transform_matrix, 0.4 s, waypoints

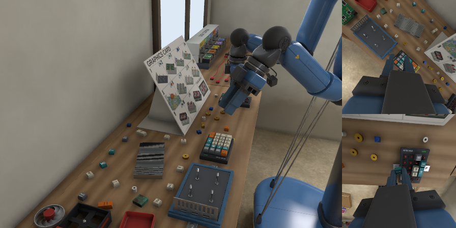R 409 -13 74, 1 1 -100, 16 -99 -1, 17. L 409 393 191, 50 27 -83, 48 -88 0, 28. Base. Camera 372 1162 564, 23 -86 -47, -97 -26 0
right matrix: 0.987 0.160 0.009 0.409 0.160 -0.987 0.007 -0.013 0.010 -0.006 -1.000 0.074; gripper: 0.017
left matrix: 0.725 0.478 0.496 0.409 0.396 -0.878 0.268 0.393 0.564 0.002 -0.826 0.191; gripper: 0.028
base: 0.000 0.000 0.000

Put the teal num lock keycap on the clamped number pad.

right matrix: 0.997 -0.081 0.002 0.413 -0.081 -0.997 0.002 -0.031 0.002 -0.002 -1.000 0.058; gripper: 0.012
left matrix: 0.725 0.478 0.495 0.410 0.396 -0.878 0.269 0.394 0.563 0.001 -0.826 0.190
